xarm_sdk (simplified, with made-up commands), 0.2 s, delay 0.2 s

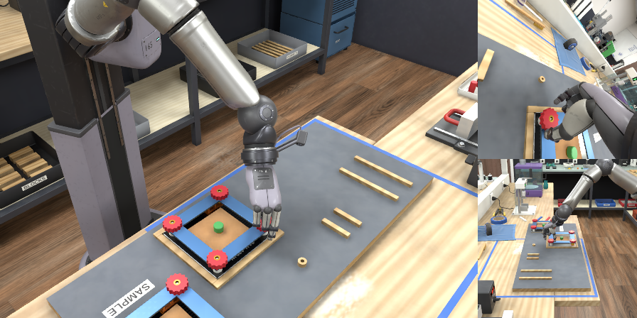R 539 -360 58, -1 0 -100, 44 -90 0, 30, tips 0 7 103, 13 64 105, 5 36 62, -9 34 55. Camera 692 -920 660, -28 74 -61, 94 35 0
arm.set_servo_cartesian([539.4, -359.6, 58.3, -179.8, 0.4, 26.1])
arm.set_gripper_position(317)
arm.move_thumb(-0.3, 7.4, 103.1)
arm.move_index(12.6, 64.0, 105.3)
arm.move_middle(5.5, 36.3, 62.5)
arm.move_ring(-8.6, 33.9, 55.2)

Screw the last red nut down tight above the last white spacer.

arm.set_servo_cartesian([528.6, -350.9, 58.2, -180.0, 0.2, 26.0])
arm.set_gripper_position(242)
arm.move_thumb(13.2, 14.1, 104.6)
arm.move_index(12.8, 64.0, 105.5)
arm.move_middle(5.5, 36.3, 62.2)
arm.move_ring(-8.6, 33.9, 55.3)
